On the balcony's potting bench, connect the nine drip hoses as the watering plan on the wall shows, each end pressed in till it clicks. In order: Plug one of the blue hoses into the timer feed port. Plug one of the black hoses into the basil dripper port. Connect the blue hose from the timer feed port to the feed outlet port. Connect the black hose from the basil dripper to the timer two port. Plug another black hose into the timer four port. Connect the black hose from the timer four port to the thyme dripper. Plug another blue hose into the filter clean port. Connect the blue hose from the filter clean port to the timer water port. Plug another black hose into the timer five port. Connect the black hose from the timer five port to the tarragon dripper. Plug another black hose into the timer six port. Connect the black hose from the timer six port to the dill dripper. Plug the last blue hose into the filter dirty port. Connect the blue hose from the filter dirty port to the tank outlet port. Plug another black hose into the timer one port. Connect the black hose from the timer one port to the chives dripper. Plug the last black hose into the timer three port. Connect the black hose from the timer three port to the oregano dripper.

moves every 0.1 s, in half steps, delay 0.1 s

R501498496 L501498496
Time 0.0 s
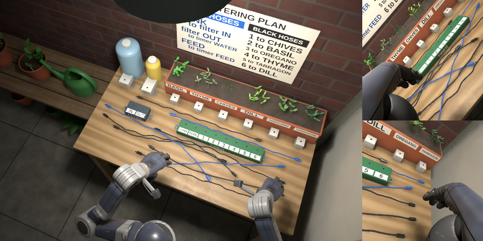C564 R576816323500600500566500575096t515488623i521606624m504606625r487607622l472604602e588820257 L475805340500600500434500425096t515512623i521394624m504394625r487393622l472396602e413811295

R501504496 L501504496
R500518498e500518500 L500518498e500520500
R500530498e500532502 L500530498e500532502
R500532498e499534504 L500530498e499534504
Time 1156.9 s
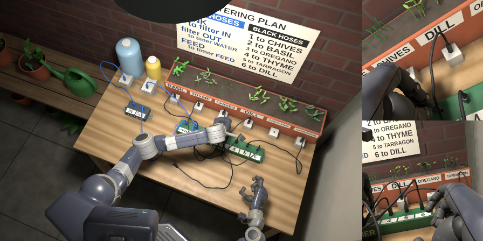C564 R569850342464552578568458560026t516518606i517575608m506544574r490540566l479539559e513860240 L547851400509599493470496405000t514462625i524453625m506447625r490458560l479459554e458819373

R550536506500480498500
R538526504500484498500
R518514501
hold
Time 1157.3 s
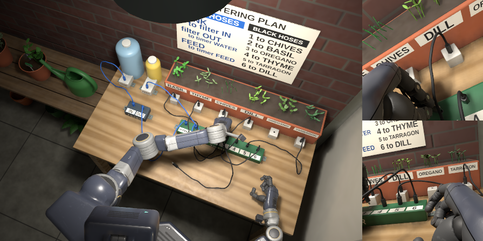C564 R580859343452552571558458570026t516518606i517575608m506544574r490540566l479539559e530857242 L548851400509599493470496405000t514462625i524453625m506447625r490458560l479459554e458819373

R498498500
hold
hold
L500500498504500503500
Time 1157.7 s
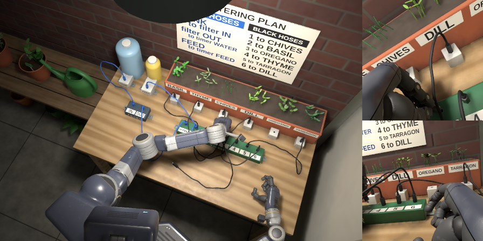C564 R581859343452552571558458570026t516518606i517575608m506544574r490540566l479539559e531857242 L548851400509599493470496405000t514462625i524453625m506447625r490458560l479459554e458819373

L501500496507500507500
L499500496509500507500
L498502498509500505500
L501502496507500507500
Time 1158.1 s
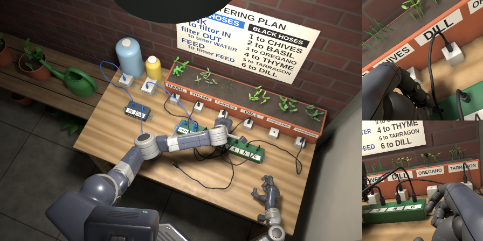C564 R581859343452552571558458570026t516518606i517575608m506544574r490540566l479539559e531857242 L548851400504600499470500405000t514462625i524453625m506447625r490458560l479459554e460818372

L501502496507500507500
L500502498509500507500
L499502496509500507500
L499502496507500505500
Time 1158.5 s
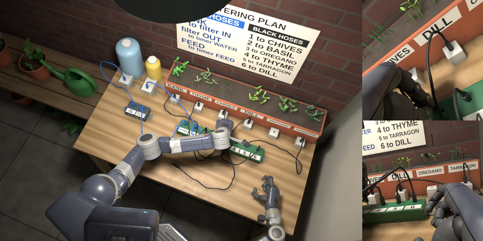C564 R581859343452552571558458570026t516518606i517575608m506544574r490540566l479539559e531857242 L548852400499600504470503405000t514462625i524453625m506447625r490458560l479459554e462817371

L498502498507500505500
L498502498
hold
hold
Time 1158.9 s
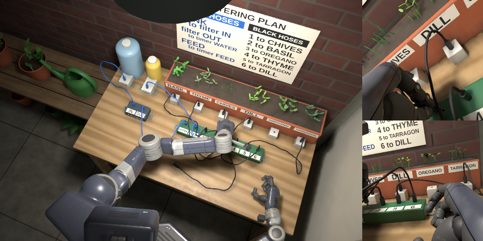C564 R581859343452552571558458570026t516518606i517575608m506544574r490540566l479539559e531857242 L548853399496600508470507405000t514462625i524453625m506447625r490458560l479459554e464817371

hold
hold
hold
L496500499
hold
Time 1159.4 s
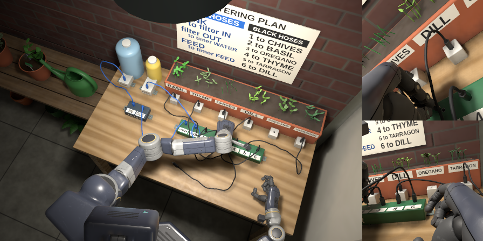C564 R581859343452552571558458570026t516518606i517575608m506544574r490540566l479539559e531857242 L548853399496600508470507405000t514462625i524453625m506447625r490458560l479459554e464817371

hold
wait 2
L500498498
L501496496
L501496496
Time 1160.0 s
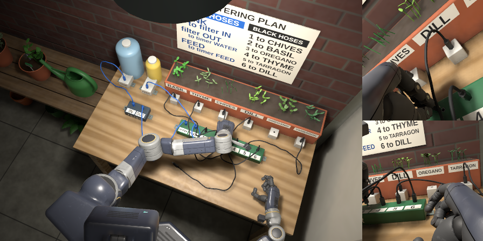C564 R581859343452552571558458570026t516518606i517575608m506544574r490540566l479539559e531857242 L548853399496600508470507405000t514462625i524453625m506447625r490458560l479459554e464817371

hold
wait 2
L498500498
L499500496
L499498496
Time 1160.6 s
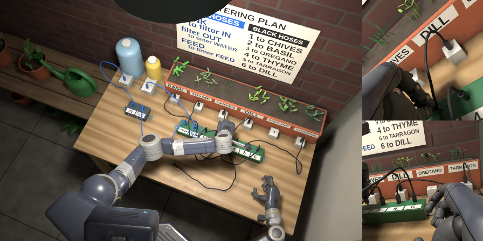C564 R581859343452552571558458570026t516518606i517575608m506544574r490540566l479539559e531857242 L549853399496600508470507405000t514462625i524453625m506447625r490458560l479459554e464817370

hold
L498498498
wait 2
L498502502
L497504504
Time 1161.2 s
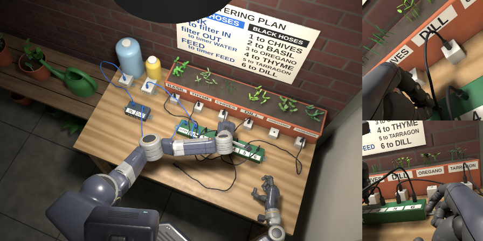C564 R581859343452552571558458570026t516518606i517575608m506544574r490540566l479539559e531857242 L549853398496600508470507405000t514462625i524453625m506447625r490458560l479459554e465817370

L496508501
L498508500
L498506500
hold
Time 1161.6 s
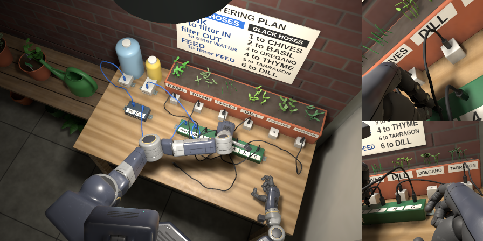C564 R581859343452552571558458570026t516518606i517575608m506544574r490540566l479539559e531857242 L549854399496600509470507405000t514462625i524453625m506447625r490458560l479459554e464818370

hold
Lt502493498m500503499
hold
L498504498
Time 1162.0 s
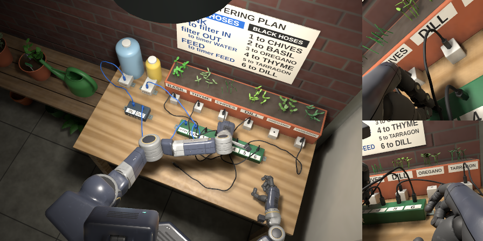C564 R581859343452552571558458570026t516518606i517575608m506544574r490540566l479539559e531857242 L549854399496600509470507405000t514461625i524453625m506447625r490458560l479459554e464818370

L500506498
L500508498
L501510496
hold
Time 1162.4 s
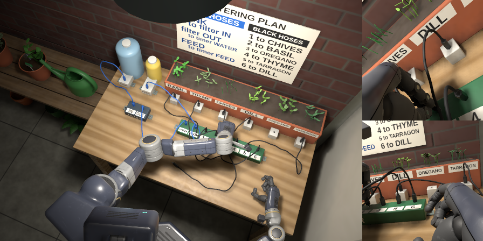C564 R581859343452552571558458570026t516518606i517575608m506544574r490540566l479539559e531857242 L549855399496600509470507405000t514461625i523453625m506447626r490458560l479459554e465818370

hold
hold
hold
hold
hold
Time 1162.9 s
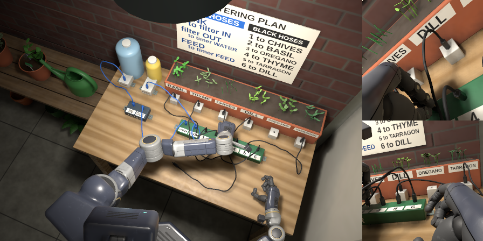C564 R581859343452552571558458570026t516518606i517575608m506544574r490540566l479539559e531857242 L549855398496600509470507405000t514461624i523453625m506447626r490458560l479459554e465818370

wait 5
L498510498
L499512496
L499516494
L499520496
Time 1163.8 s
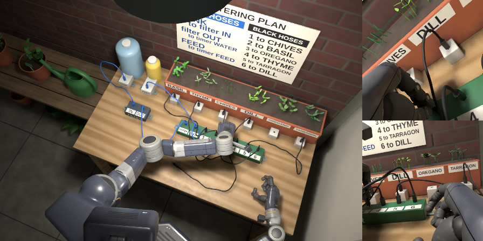C564 R581859343452552571558458570026t516518606i517575608m506544574r490540566l479539559e531857242 L549855398496600509470507405000t514461624i523453624m506447626r490458560l479459554e465818369

L498520498
hold
hold
L494530499t502492498i499501500m500505498
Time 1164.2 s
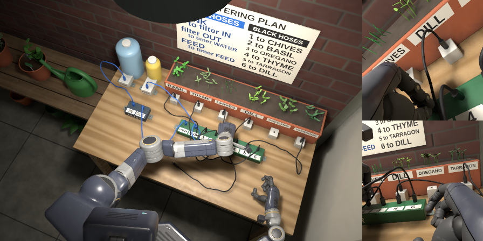C564 R581859343452552571558458570026t516518606i517575608m506544574r490540566l479539559e531856242 L550856398496599509470508405000t514461624i523454624m506446626r490458560l479459554e465818369

L494542499t502491498i499502500r500500499l500500499
L492540499r500499498
Lm500506497
Lm500507497l500500499
